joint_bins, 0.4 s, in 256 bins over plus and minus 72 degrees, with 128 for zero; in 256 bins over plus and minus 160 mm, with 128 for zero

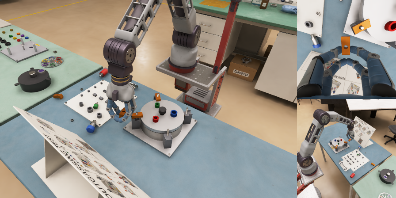R joints -7 33 91 1 50 -103, 898 78 124, 10 2 -100, -34 94 -1, 14, tips 18 -16 146, 18 14 146, -18 5 145, -18 -5 145. Torso joints 421. Base. Camera 1277 475 665, -62 -45 -64, -60 80 2

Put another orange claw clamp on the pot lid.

111 127 122 127 140 120 1 128 128 128 128 128 128 128 128 128 128 128 128 128 128 128 128
